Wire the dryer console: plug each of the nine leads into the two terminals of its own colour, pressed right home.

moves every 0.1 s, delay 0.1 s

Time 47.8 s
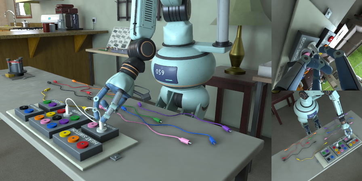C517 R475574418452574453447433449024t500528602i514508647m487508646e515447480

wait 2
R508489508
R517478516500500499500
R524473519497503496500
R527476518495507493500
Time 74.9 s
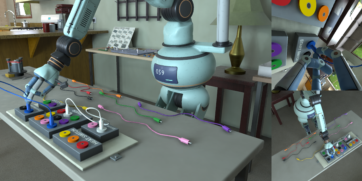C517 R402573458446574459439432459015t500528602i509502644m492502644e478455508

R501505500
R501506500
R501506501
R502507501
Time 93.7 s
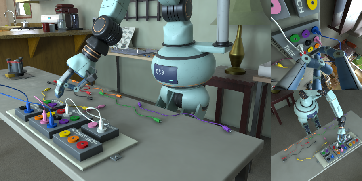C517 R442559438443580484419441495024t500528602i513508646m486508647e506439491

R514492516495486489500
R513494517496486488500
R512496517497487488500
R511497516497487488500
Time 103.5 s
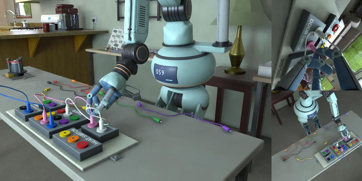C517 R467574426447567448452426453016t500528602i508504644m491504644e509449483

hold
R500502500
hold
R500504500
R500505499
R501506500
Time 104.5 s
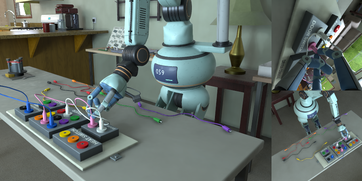C517 R467575426447567448452425453018t500528601i508507645m491507645e509450482

Rt500500501i488494493
Rm514493492
hold
hold
R499503499
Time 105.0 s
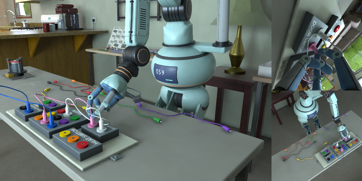C517 R467575426447566448453425453018t500528602i508507645m491507645e509450482

R499500499
R499498498
R499497498
R499497499t500500499
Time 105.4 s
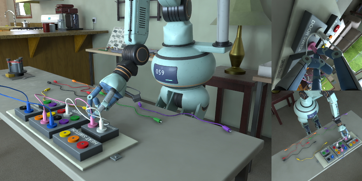C517 R467574426447567448452426453015t500528602i508503644m491503644e509449482

Ri488499494m514498493
Rt500500501
Rt500500501m513499494
Ri505503499m496503499
Ri509505499m491505499
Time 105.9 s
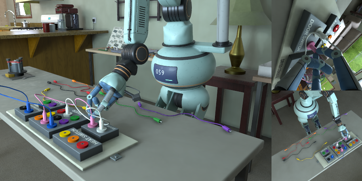C517 R467574426447567448452426453016t500528603i509502644m491502644e509449483

Ri509505499m491505499
Rt500500499i508505500m491506500
Ri501502502m499502502
Ri497501503m503501503
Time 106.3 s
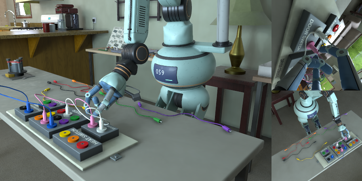C517 R467574426447567448452426453030t500528602i518508643m482508643e509449483

Ri496500503
Rm504499502
Rt500500501
hold
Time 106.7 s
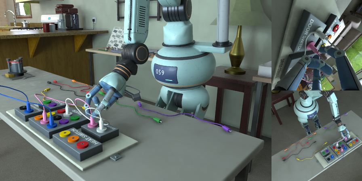C517 R467574426447567448452426453025t500529602i514508646m486508647e509449483

hold
R508489508
R516478517500499500500
R518472526502497499500
R516472534505495497500
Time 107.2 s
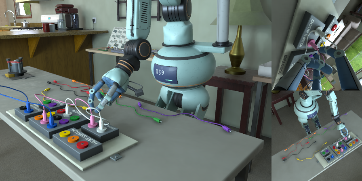C517 R471568431448568448453426452024t500529603i514508646m487508647e512440487

R510476541507491496500
R502483545510489495500
R493491546512488495500
R487497545513488496500
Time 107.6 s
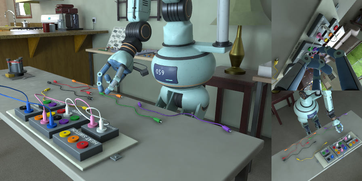C517 R475559449459576450456436437024t500528603i514508646m487507647e510426501

R484501545514489497500
R482504544514489497500
R481505542514489498500
R481505542515490499500
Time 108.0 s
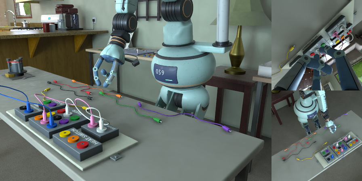C517 R468560468471587460466452419024t500529603i514508646m487507647e504422512

R482504541515491500500
R483504540515491500500
R482505540515490501500
R482505540515490501500
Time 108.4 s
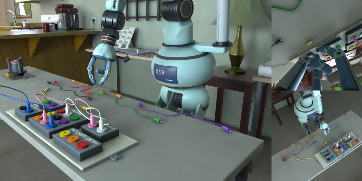C517 R461562487476594476479471407024t500529603i514508646m487508647e500422518

R482505540516491501500
R482504540516491501500
R481504541516490501500
R481504541516490501500
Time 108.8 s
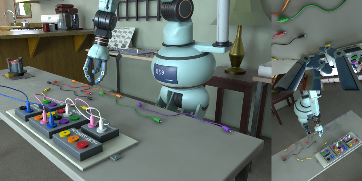C517 R453565506477597495494493400024t500528603i514508646m487508647e496423522

R482505541517490501500
R482505540517491501500
R482505540517491500500
R482506541516490500500
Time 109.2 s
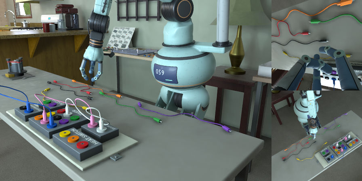C517 R446567525476596515509518402024t500529603i514508646m487508647e490427525

R482506542516489500500
R482506542516490501500
R482507543516490501500
R481507544516489501500
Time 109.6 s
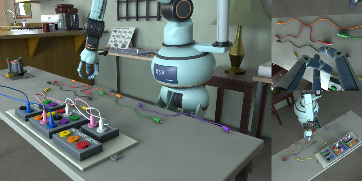C517 R437570547471589535525543413024t500528603i514508646m487508647e483432529

R481507545516489502500
R482507545516489502500
R481509546516489503500
R480511546515488504500
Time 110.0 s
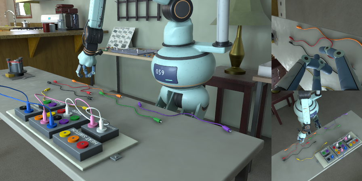C517 R429572565464580548536560428024t500529603i514508646m487508647e475440535

R480514544514488504500
R481517541512489504500
R483519531509492503500
R486519521506494503500
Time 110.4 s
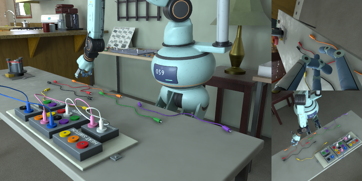C517 R420578584452567556543574448024t500528603i514508646m487508647e467452544

R493512510
hold
hold
hold
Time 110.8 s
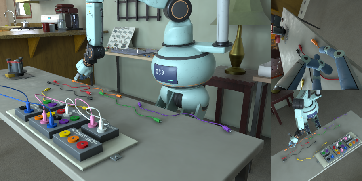C517 R417582588448564556543577452024t500529603i514508646m487508647e465456546

R492505511500496500500
R485509521500494500500
R485510520500495500500
R488509512
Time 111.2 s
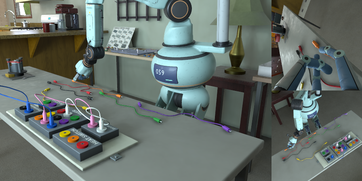C517 R413585594445564553546577455024t500529603i514508646m487508647e463459552

R493508506
R497507502
R500506501
R501505500
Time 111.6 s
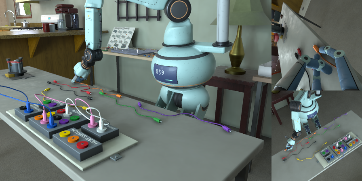C517 R411588596444564553546577455024t500528603i514508646m487507647e462463554

Ri499501501m500502500
Ri499503502m500504500
R500502500i499505503m500507501
Ri500508503m500509501
Ri490500498m509501499
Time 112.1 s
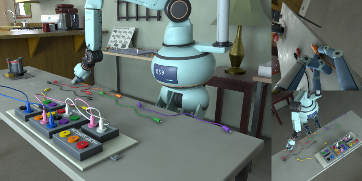C517 R411588596444564553546577456022t500528603i512505647m487506646e462463554

Ri479493487m520493489
Rt500500499i481493488m518493490
Ri485496490m514497492
Ri485499492m513499493
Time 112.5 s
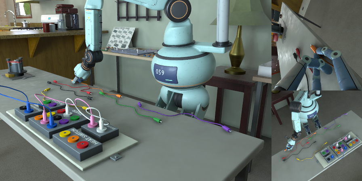C517 R411589596444564553546577455015t500528602i508501644m491503644e461464554

Rt500500501i486501494m513500494
hold
hold
hold
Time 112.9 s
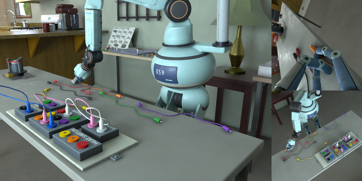C517 R411589596444564553546577455015t500529603i508502645m491504644e461464554

hold
hold
hold
R500483496497502500500
R500466491494503501500
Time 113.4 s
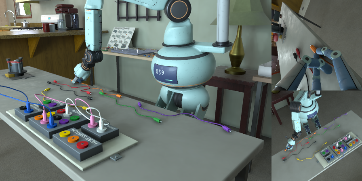C517 R411588596445565553546576455015t500529603i508503645m491504645e462460553

R501455486490504501500
R501452481486505501500
R502453473484506501500
R503459466483506501500
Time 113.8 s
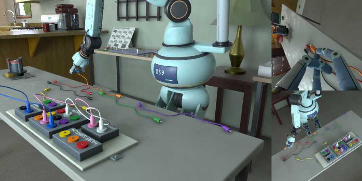C517 R411569588446572545541568440015t500529603i508503645m491504645e473439551

R503468458483506501500
R503477452482505501500
R504486449482505500500
R504491447482505499500
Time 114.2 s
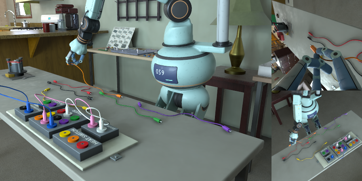C517 R413556569448580529534551421015t500528603i508503645m491504645e484427544

R504494446482505498500
R504494446481505497500
R503494446481505497500
R503495446482505496500
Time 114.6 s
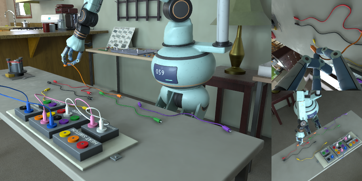C517 R415553542452588508527524407015t500529603i508503645m491504645e489423538

R504495446482504495500
R503494447482504495500
R503494447483504494500
R503495446483504493500
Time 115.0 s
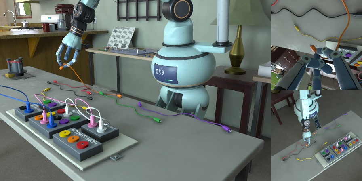C517 R417551521458590491522500402015t500528603i508503645m491504645e491423534

R502495447484503492500
R502494447484503491500
R503494447484503491500
R503495446484503490500
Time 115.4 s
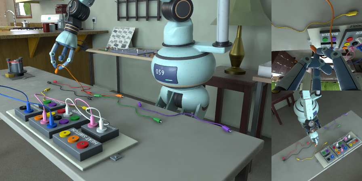C517 R419549494469590469514472405015t500529603i508503645m491504645e491425529

R503496447485502490500
R502497447485501490500
R502501447485501489500
R501506447486501489500
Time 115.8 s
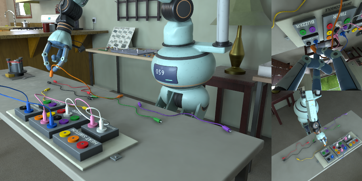C517 R420547473480586452507453412015t500529603i508503645m491504645e487431523

R498515450486500489500
R496524453487499488500
R493534461489499490500
R492540470491499492500
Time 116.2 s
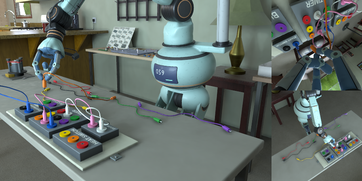C517 R420554452494578437497437422015t500528603i508503645m491504645e478447516

R493537479494500495500
R494530486
R497518494
R499506499500500500500
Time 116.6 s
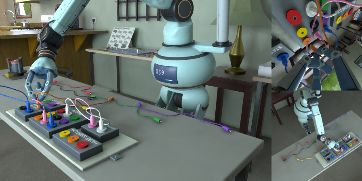C517 R417568443499573432493432427015t500529603i508503645m491504645e473461512

hold
hold
R500501500
hold
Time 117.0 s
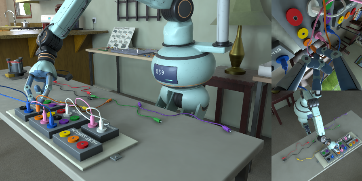C517 R417569443499573432493432427015t500528603i508503645m491504645e473461512

R500502501499500501500
R499505502497499501500
R499508502497499501500
R499508501
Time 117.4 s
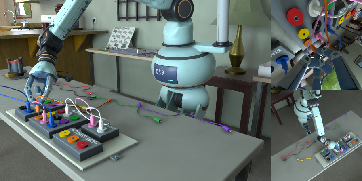C517 R417571444499571430495430429015t500529603i508503645m491504645e472463513

R500506501
R500505500
R500506501
R500507501
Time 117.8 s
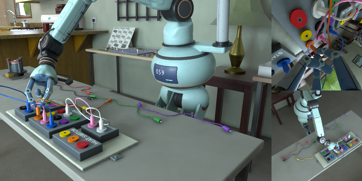C517 R417572444499571430495430429016t500529603i508504645m491505645e472465513

R500506501
hold
hold
hold
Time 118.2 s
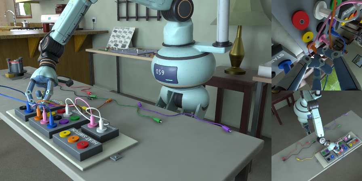C517 R417574444499571430495430429016t500528603i508505645m491506645e471465513

R499505500
R498506500
R498507500
R499506500
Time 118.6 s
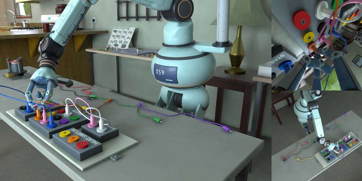C517 R417575444499571429495430429017t500529603i508506645m491507645e471467513

R499507501
R499508501
Ri485494492m512494493
hold
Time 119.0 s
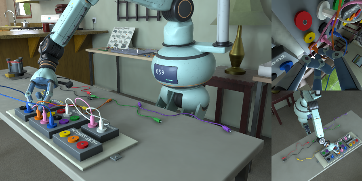C517 R417575444499571429495429430019t500528603i508508646m492509645e471467513

Rt500500499
Rt500500498
hold
R500504499
R500501498
R499499498
R499497498
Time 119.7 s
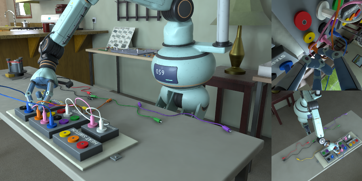C517 R417575444499571429495429429017t500529601i508506645m491507645e471467513

hold
R499499499500500500500t500500501
hold
hold
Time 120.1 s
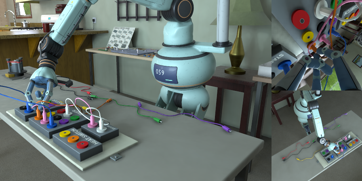C517 R417574444499571430495430429015t500528602i508503645m491504645e471466513

Rt500500499i503503499m495503499
Ri509505499m491505499
Ri509506499m491506499
Rt500500501i509506499m491505500
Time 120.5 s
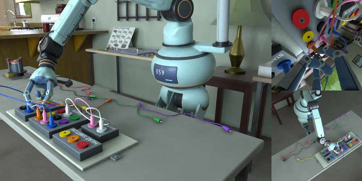C517 R417574444499571430495430429024t500528601i514506644m485508643e471466513

Ri503502502m498501502
Ri499500503m502499503
Rt500500501i497499503m504498503
Ri497499501
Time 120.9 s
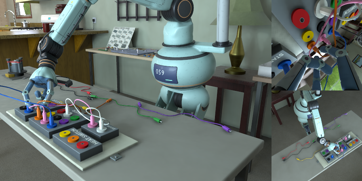C517 R417574444499571430495430429027t500529602i515508646m485509646e471466513

hold
Ri498500500m502499500
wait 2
R500490510
R501479521
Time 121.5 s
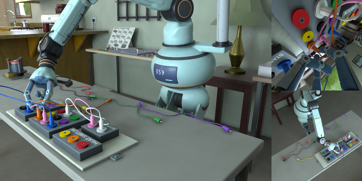C517 R417573445499571430495430429023t500529603i513508646m487507646e471464514

R504474529502503502500
R508477530504505505500
R511482526507507508500
R512490520509509508500
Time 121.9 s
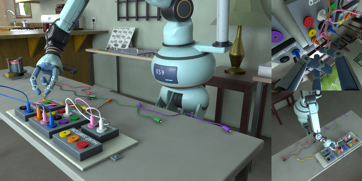C517 R419563457489574434495433426023t500529602i513508646m487507646e476448518

R513495516511510508500
R514497515513511507500
R516499513514510505500
R516501512514510503500
